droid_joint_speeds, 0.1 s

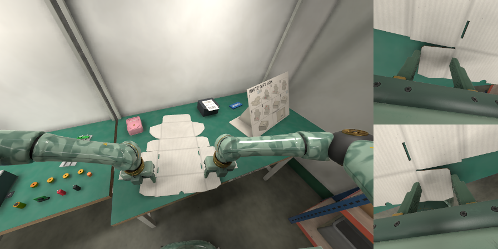R joints 75 42 -100 114 89 -82 99, 384 -145 32, -1 10 -99, 2 -99 -10, 57. L joints 91 38 -120 115 89 -66 102, 381 151 30, 0 -9 -100, 2 -100 9, 56. Torso joints 326. Base. Camera 152 -7 585, 71 -6 -70, -8 -100 0

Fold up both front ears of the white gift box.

[0.09, 0.14, 0.19, 0.19, 0.20, 0.15, -0.11, 0.50, 0.11, 0.17, 0.19, 0.16, 0.21, 0.15, -0.19, 0.51, -0.001, 0.000, 0.000, 0.00]
